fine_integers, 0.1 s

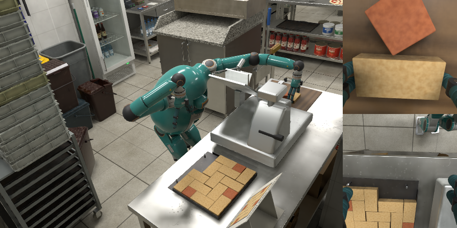R 271 -359 262, 0 0 -100, 0 100 0, 126, tips 0 -75 146, 12 74 147, -12 74 147. L 608 479 28, 0 -1 -100, 9 100 -1, 110, tips 0 63 146, 12 -65 146, -12 -65 146. Base. Camera 1100 -1392 1190, -55 62 -56, 80 59 -12
27097,-35867,26157,-29,-31414,-20,12610,0,-7491,14558,1151,7366,14673,-1152,7365,14673,60821,47903,2819,-1405,-31379,165,11042,0,6260,14583,1151,-6482,14630,-1152,-6502,14640,0,0,0

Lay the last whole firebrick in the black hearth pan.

27099,-35867,26157,-29,-31413,-18,12610,0,-7487,14559,1152,7360,14675,-1151,7360,14675,60820,47917,2821,-1404,-31378,153,9094,0,3758,14793,1152,-4063,14833,-1152,-4047,14844,-6,-21,0
